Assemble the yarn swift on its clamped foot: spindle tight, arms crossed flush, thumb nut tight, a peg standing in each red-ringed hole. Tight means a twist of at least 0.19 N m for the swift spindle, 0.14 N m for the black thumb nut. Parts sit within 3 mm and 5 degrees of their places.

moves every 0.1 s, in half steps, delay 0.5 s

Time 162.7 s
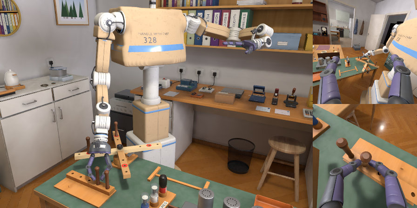C519 R443651453502576436400500497015t500484646i500515647e430570548 L606527559416507445445478581126t500575646i500426647e627516639

R497496501
R497484501
R497470501
R499456502e483500515
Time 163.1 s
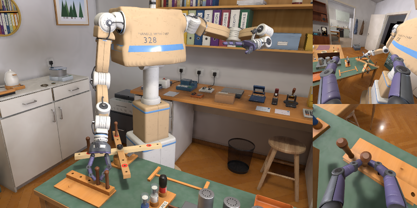C519 R443651453502576436400500497010t500486646i500513647e430570548 L606527559416507445445478581126t500575646i500426647e627516639

R504446502
R521444506
R541444515500502500500
R554450520500504500500
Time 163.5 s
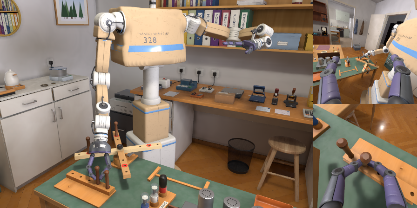C519 R443650453502576436400500497008t500488645i500512646e429570548 L606527559416507445445478581126t500575646i500426647e627516639

R562460523500504500500
R568462528498504499500
R571466531500504500500e534504505
R561474529500504500500
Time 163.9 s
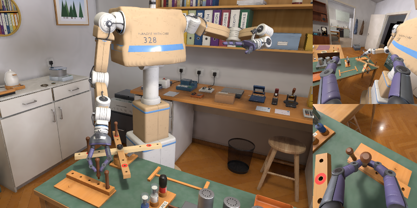C519 R445640454502577436400500497008t500488645i500512646e427571553 L606527559416507445445478581126t500575646i500426647e627516639

R547484523
R524498514500502500500
R508512506
R501512503
